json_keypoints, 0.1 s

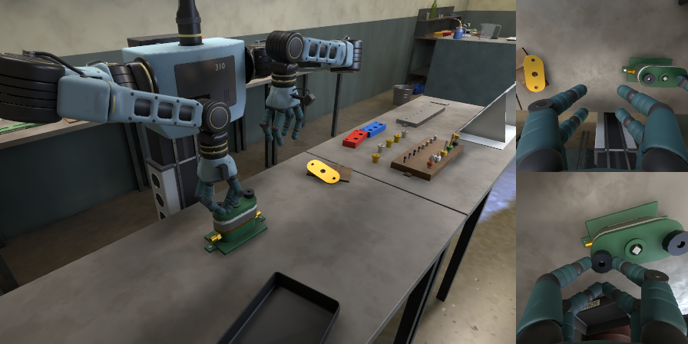R 339 -150 121, 11 -3 -99, 27 96 0, 21, tips 19 -19 130, 19 19 131, -19 5 126, -19 -5 126. L 328 72 233, 0 0 -100, 0 -100 0, 38, tips 19 27 131, 19 -27 131, -19 -27 131, -19 27 131. Base. Camera 834 -503 554, -63 60 -49, 70 72 -2
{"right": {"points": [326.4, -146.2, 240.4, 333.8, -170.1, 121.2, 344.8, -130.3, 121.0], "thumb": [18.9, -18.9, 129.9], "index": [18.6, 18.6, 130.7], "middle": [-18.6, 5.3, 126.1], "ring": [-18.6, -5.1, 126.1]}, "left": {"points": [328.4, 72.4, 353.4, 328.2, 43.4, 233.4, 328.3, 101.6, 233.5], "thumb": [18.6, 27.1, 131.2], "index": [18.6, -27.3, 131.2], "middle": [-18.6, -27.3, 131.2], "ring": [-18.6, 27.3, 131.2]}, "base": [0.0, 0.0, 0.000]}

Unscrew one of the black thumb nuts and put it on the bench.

{"right": {"points": [326.3, -146.3, 240.2, 334.7, -164.3, 121.0, 343.2, -137.2, 120.9], "thumb": [18.9, -19.9, 130.0], "index": [18.6, 19.6, 130.7], "middle": [-18.6, 6.3, 126.1], "ring": [-18.6, -6.1, 126.1]}, "left": {"points": [328.2, 72.3, 353.4, 327.9, 43.6, 233.3, 328.0, 101.7, 233.4], "thumb": [18.6, 26.5, 130.5], "index": [18.6, -27.8, 130.6], "middle": [-18.6, -27.8, 130.6], "ring": [-18.6, 27.8, 130.5]}, "base": [-0.2, 0.2, 0.000]}
